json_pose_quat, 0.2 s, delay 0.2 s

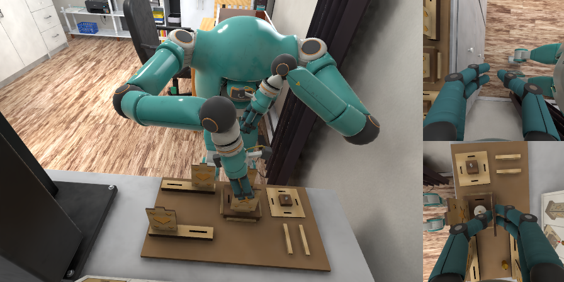R 570 -7 140, 6 37 -93, 100 -4 5, 0, tips 0 -7 145, 12 8 146, -12 8 146. L 296 4 130, 3 -37 -93, -100 0 -3, 12, tips 0 15 146, 12 -14 147, -12 -14 147. Camera 895 -103 600, -74 0 -68, -4 100 4
{"right": {"position": [0.570, -0.007, 0.140], "rotation": [0.112, -0.705, -0.683, -0.155], "gripper": 0.000, "thumb": [0.000, -0.007, 0.145], "index": [0.012, 0.008, 0.146], "middle": [-0.012, 0.008, 0.146]}, "left": {"position": [0.296, 0.004, 0.130], "rotation": [0.123, 0.693, -0.695, 0.147], "gripper": 0.012, "thumb": [0.000, 0.015, 0.146], "index": [0.012, -0.014, 0.147], "middle": [-0.012, -0.014, 0.147]}}

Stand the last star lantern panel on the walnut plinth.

{"right": {"position": [0.570, -0.007, 0.129], "thumb": [0.000, 0.012, 0.133], "index": [0.012, -0.009, 0.139], "middle": [-0.012, -0.009, 0.139]}, "left": {"gripper": 0.013, "index": [0.012, -0.015, 0.147]}}
